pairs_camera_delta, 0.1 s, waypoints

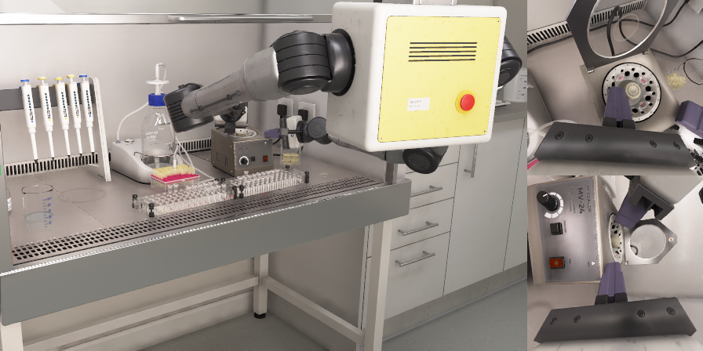R 20 -132 1981, -89 1 45, -12 -97 -21, 0. L -102 -150 1978, -5 37 93, 100 6 3, 0. Base. Camera 550, 3 -96 -28

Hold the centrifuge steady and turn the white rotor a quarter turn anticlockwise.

R: position x=+0 y=+4 z=+1 rotation rx=-0.4 ry=+0.3 rz=-0.4 grip=+1 | L: position x=+4 y=+3 z=-3 rotation rx=-0.5 ry=-0.5 rz=-0.4 grip=+2 | base forward=+0 left=+0 turn_left=+0.0
